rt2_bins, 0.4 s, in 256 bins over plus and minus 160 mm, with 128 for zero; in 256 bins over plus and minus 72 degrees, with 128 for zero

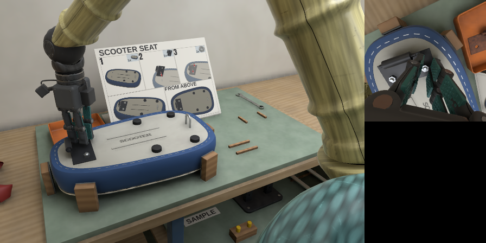R 731 -107 136, 0 1 -100, 48 -88 -1, 17. Camera 113 211 521, 57 -67 -47, -76 -65 0

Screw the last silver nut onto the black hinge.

0 127 126 129 128 128 216 220
